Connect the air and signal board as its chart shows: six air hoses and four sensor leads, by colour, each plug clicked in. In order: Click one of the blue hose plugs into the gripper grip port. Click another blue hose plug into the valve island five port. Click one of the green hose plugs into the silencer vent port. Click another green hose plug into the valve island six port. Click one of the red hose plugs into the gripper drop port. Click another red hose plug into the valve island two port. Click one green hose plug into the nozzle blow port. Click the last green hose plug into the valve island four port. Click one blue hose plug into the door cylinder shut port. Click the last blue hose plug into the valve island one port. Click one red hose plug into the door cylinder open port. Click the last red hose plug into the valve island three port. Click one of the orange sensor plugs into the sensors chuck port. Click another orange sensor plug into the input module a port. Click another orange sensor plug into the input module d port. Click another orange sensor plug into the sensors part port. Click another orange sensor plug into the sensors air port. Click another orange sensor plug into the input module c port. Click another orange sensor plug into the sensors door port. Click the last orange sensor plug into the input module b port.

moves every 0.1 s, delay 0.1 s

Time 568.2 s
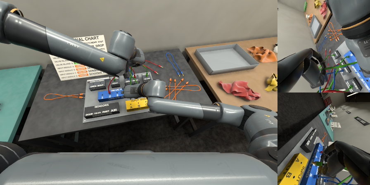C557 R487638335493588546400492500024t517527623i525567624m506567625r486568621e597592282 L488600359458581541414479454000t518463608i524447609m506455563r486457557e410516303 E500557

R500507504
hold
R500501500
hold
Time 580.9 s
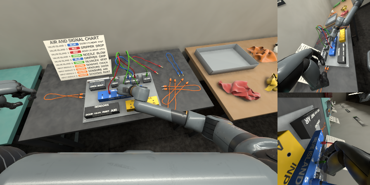C557 R474658359494574567401488504006t517536623i525558624m506559625r487553621e574610280 L381603308500600500435500424009t518472608i526435609m506456575r487460567e383533209 E500557

R499502502
R500504501
R500505500
hold
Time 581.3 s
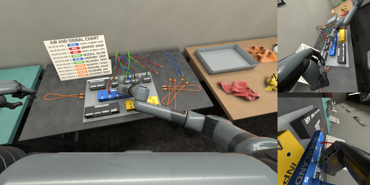C557 R473658359494574567401488504006t516536623i524558624m506559625r487553621e573610280 L381603308500600500435500424009t518472608i526435609m506456575r487460567e382533209 E500557

R500504501t508532485
hold
hold
Rt502509498i499489495m500491495r499507500
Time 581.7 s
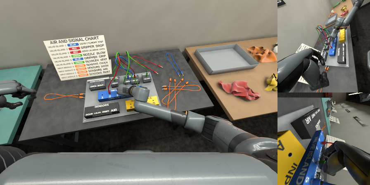C557 R473658359494574567401488504006t517536623i524558624m506559625r487553621e573610280 L381603308500600500435500424009t518472608i526435609m506456575r487460567e382533209 E500557

Rt505522492i499486494m500486492
Rr499507499
Ri499488495r499508500
Rt506523492r499509500
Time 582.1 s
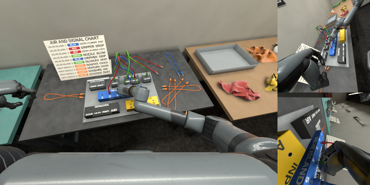C557 R473658359494574567401488504006t516534624i524557623m506557624r486560620e573610280 L381603308500600500435500424009t518472608i526435609m506456575r487460567e382533209 E500557

Rr499511501
Rt505522493r499511501
Rr499511500
hold
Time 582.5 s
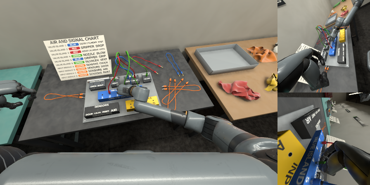C557 R473658359494574567401488504007t516533624i524556623m506557623r485573621e573610280 L381603308500600500435500424009t518472608i526435609m506456575r487460567e382533209 E500557

hold
R500504501
R501506501499500500500
R500506502496501498500
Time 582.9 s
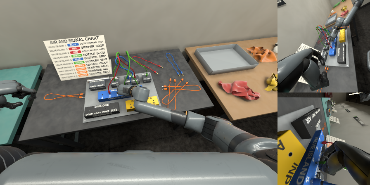C557 R473659359494574567401488504006t516533624i524556623m506557623r485579621e573610280 L381603308500600500435500424009t518472608i526435609m506456575r487460567e382533209 E500557

R500507504493501497500
R502508504495499502500
R504510502499498508500
R505510499504498508500
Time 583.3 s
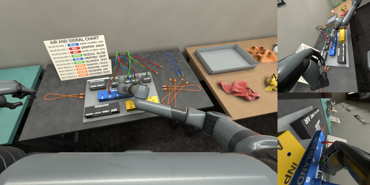C557 R474659359492578563401487504006t516533624i524556623m506556623r485579621e574607283 L381603308500600500435500424009t518472608i526435609m506456575r487460567e383533209 E500557

R505511497508499504500
R502512497508501498500
R500512497506504493500
R499512499501505490500r500502500
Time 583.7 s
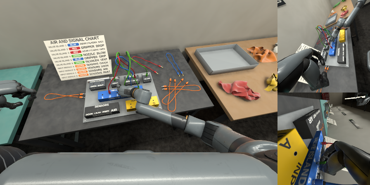C557 R474660359489570571401483501006t514534624i524556623m506558623r485579621e573613275 L381603308500600500435500424009t518472608i526435609m506456575r487460567e383533209 E500557

R499512502495504490500t507521493
R501512504490502494500t507521494i499488495r500502500
R504513505488500500500t507521494
R507514505491498505500t507521494i499489494
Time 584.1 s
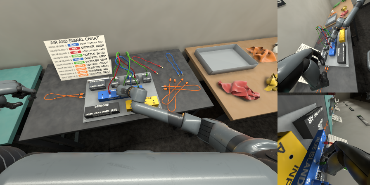C557 R473660359498575567400493505006t513532624i524554622m506556622r484581621e570612279 L381603308500600500435500424009t518472608i526435609m506456575r487460567e382534210 E500557

R509515504495498508500t507521494i499489494
R508516502500500504500
R505517499504501498500
R504516499503502496500
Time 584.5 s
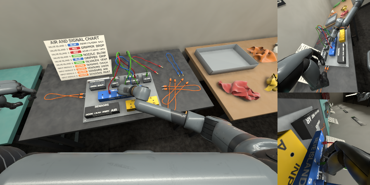C557 R473660360490575565401485503006t513531625i524553621m506555622r484581621e573610280 L381603308500600500435500424009t518472608i526435609m506456575r487460567e383533209 E500557

R504514500
R504508500499501499500
R503502501
R503501501
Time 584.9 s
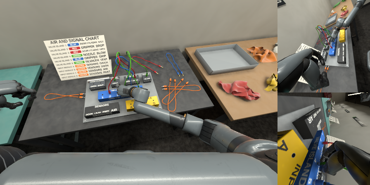C557 R473660359493574567401487504006t513531625i524553621m506556622r484581621e571612277 L381603308500600500435500424009t518472608i526435609m506456575r487460567e383533209 E500557

R503502500
hold
hold
R502501500t505516496i499492496m500492496
R501500501t502506499i500497499m500497499
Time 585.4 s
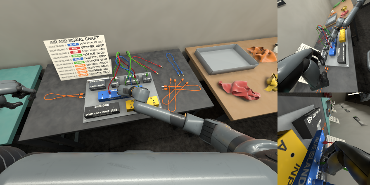C557 R474660359493574567401487504006t514531625i524553621m506555622r484581621e572612277 L381603308500600500435500424009t518472608i526435609m506456575r487460567e383533209 E500557

Rt500499500i500501500m500501500
Rt500499500r500502500
Rt500498499i500502500m500502499r500503500
R501499501500500499500t500498499i500502500m500502499r500504500
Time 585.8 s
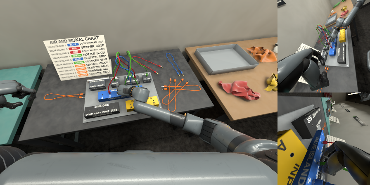C557 R473660359493574567401487504010t514529625i524554621m506557623r484581621e572612277 L381603308500600500435500424009t518472608i526435609m506456575r487460567e383533209 E500557

R500497501498501498500t501495499i501507501m500505500r500505500
R499495501496501496500t501497499i501511502m500507501r500502500
R499495500496501495500t502499500i501513503m500506502r500499500
R499495500496502496500t502501500i501506502m500503501r500497500
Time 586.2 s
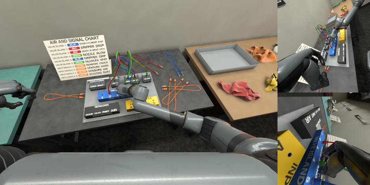C557 R473659359496576564401491505019t515526624i525561622m506562623r484586621e572610280 L381603308500600500435500424009t518472608i526435609m506456575r487460567e383533209 E500557

R499497499497501497500t501502500i500500501r500496500
R499498499499500499500t501502500r500496500
Rm500500501r500496500
Rr500495500
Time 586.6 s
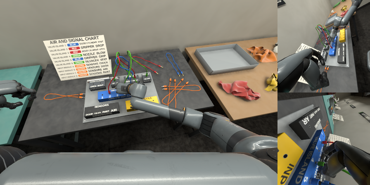C557 R473658359501579561400495507022t516527624i525566624m506565624r484582621e571608283 L381603308500600500435500424009t518472608i526435609m506456575r487460567e383533208 E500557

Rr500495500
Rr500495500
Rt500502500i500498501m500497500r500498500
Rt500505500i500496501m500494500r500495500
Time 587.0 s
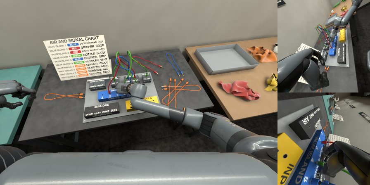C557 R473658359501579561400495507021t517528624i525565624m506566625r485576621e571608282 L381603308500600500435500424009t518472608i526435609m506456575r487460567e383533209 E500557

Ri500495500r500495500
Rt500505500i499493500m500494500
Rt500499500i499493500m500494500r500495500
Ri499494500m500496500r500495500
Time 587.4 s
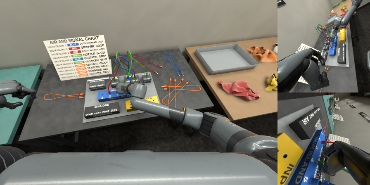C557 R473658359501579561400495507012t517532624i525561625m506560625r485571621e571608282 L381603308500600500435500424009t518472608i526435609m506456575r487460567e383533209 E500557

Ri499493499m500500499r500495500
Rt502518495i499492497m500496498r501491500
Rt504532488i499486493m500492496r501487500
Rt504533486i499485492m500490495r501486500
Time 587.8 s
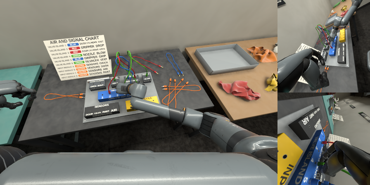C557 R473658359500579561400495507009t517531624i524555625m506557625r486565621e571608283 L381603308500600500435500424009t518472608i526435609m506456575r487460567e383533209 E500557

Rt503527489i499487494
Ri499487494m500488494r501494500
hold
hold
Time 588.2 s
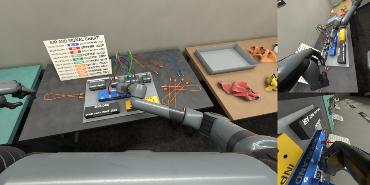C557 R473658359500579561400495507005t516535623i524554624m506559625r487551621e571608282 L381603308500600500435500424009t518472608i526435609m506456575r487460567e383533209 E500557

hold
hold
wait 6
R501500501i499489495m500486493
hold
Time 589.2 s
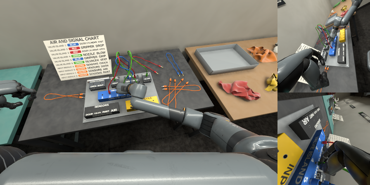C557 R473658359500579561400495507004t516535623i524553624m506559625r487550621e571608283 L381603308500600500435500424009t518472608i526435609m506456575r487460567e383533209 E500557

hold
Rt501509499i500495497m500492496r499507500
Rt505524491i499493496m500486492
Rr499507500
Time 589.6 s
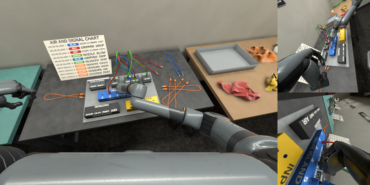C557 R473658359500579561400495507005t516534624i524553623m506558625r487553621e571608283 L381603308500600500435500424009t518472608i526435609m506456575r487460567e383533209 E500557

Rt504524491m500487493r499507499
Rr499507499
Rt503522492r499508500
Rr499510501
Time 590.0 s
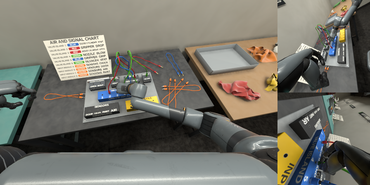C557 R473658359501579561400495507005t517535624i524554623m506559625r486562620e571608283 L381603308500600500435500424009t518472608i526435609m506456575r487460567e383533209 E500557

Rr499511501
hold
hold
R500502498507500501500
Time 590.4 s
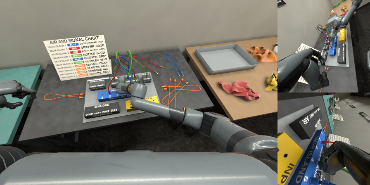C557 R473658359501579561400495507005t517535624i524554623m506558625r485573621e571608283 L381603308500600500435500424009t518472608i526435609m506456575r487460567e383533209 E500557

R500504495513500501500
R499505497506500499500
R499505501497501497500
R502505503496499502500
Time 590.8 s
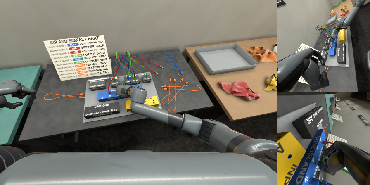C557 R473658359501573569400495507005t516535624i524554623m506559625r485574621e570612278 L381603308500600500435500424009t518472608i526435609m506456575r487460567e382534209 E500557

R505506502499497508500
R505508499505498508500
R504510496509499504500
R501510496508501497500
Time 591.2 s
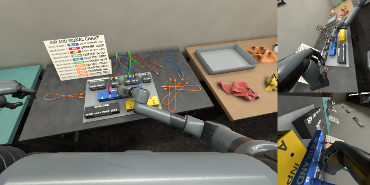C557 R474658358493570571401486503005t515535624i524554623m506559625r485574621e572613275 L381603308500600500435500424009t518472608i526435609m506456575r487460567e382533209 E500557

R498511497506504492500
R497511500500505490500
R498510502494505491500
R501510505490503495500
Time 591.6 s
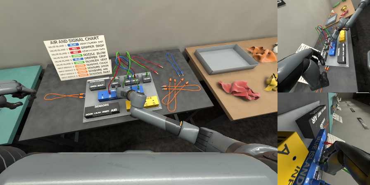C557 R473659358503566575400496507005t514535624i524554623m506560625r485574621e566617270 L381603308500600500435500424009t518472608i526435609m506456575r487460567e383534209 E500557

R503511506488500500500
R507512505491498505500
R509513503496497508500
R506514501501499504500
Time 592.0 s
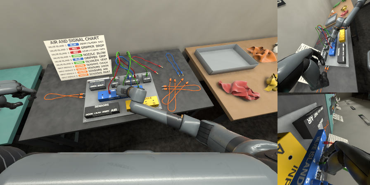C557 R473659359499573568400493506005t514535624i524554623m506559625r485574621e568613277 L381603308500600500435500424009t518472608i526435609m506456575r487460567e383533209 E500557

R502512499505501498500
hold
R502509500
R502503500499501499500
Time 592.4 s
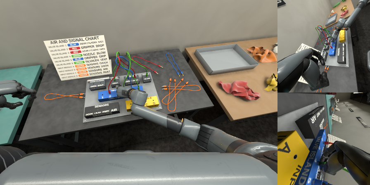C557 R473660358499569572400493505005t514535624i524554623m506560625r485574621e568615273 L381603308500600500435500424009t518472608i526435609m506456575r487460567e383533209 E500557

R501498500
R501497500
hold
hold
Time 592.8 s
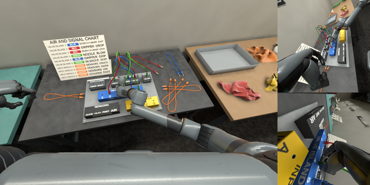C557 R474660357500570571400494506005t515535624i524554623m506560625r485574621e569615272 L381603307500600500435500424009t518472608i526435609m506456575r487460567e383533208 E500557

R501498500t503517495i500494498m500489495r499506500
R501499501t501506498i500498499m500496498r500502500
Rt500499500i500501500m500501500r500499500
R501498500t500498500i500501500r500498500
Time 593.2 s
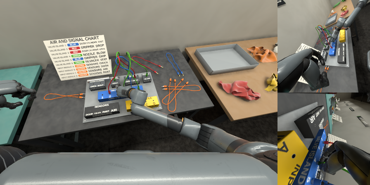C557 R474660358500570571400493506006t515535624i524555623m506561625r485577621e569615273 L381603308500600500435500424009t518472608i526435609m506456575r487460567e383533208 E500557

Rt500498500i500502500m500501500r500501500
Rt500497500i500502500m500502499r500503500
Rt500494500i501506500m500505499r499506500
R501500499t501493500i501511501m500506499
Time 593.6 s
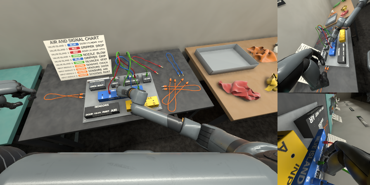C557 R474659358500570571400493506011t515532624i524557623m506563625r485577621e569615272 L381603308500600500435500424009t518472608i526435609m506456575r487460567e383533209 E500557

R501498496i501511501m500504500r500502500
R500495492i500505501r500498500
R500491486r500496500
R501487481r500496500
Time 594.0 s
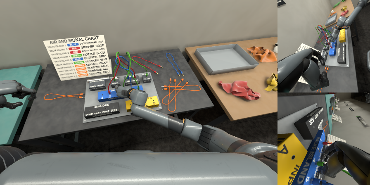C557 R474657355500570571400493506025t516526624i525568624m506568625r485579621e570615271 L381603308500600500435500424009t518472608i526435609m506456575r487460567e383533208 E500557

R501482476r500496500
R501478473r500495500
R503475473498501500500r500495499
R508473476496503500500r500495499
